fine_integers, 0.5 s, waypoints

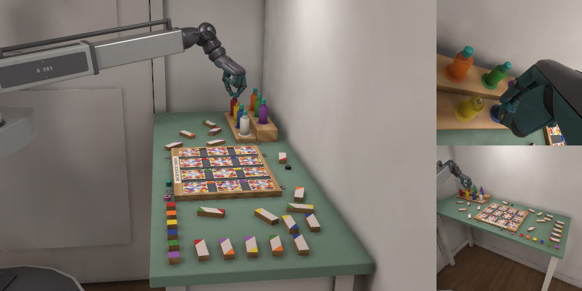R 734 492 131, -1 -2 -100, 98 -18 0, 8, tips 15 37 121, 24 58 122, 6 61 122, -8 29 68, -17 31 60. Base. Camera 988 -1243 557, -17 93 -34, 98 18 0
73403,49195,13106,24090,20029,-219,780,1454,3669,12114,2353,5809,12182,591,6090,12230,-760,2943,6774,-1675,3066,6034,0,0,0

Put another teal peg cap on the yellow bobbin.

74212,52225,12508,23247,21063,-51,0,1548,4181,11931,2317,5560,12147,589,5840,12127,-788,2959,6591,-1597,3077,6136,-2,0,0
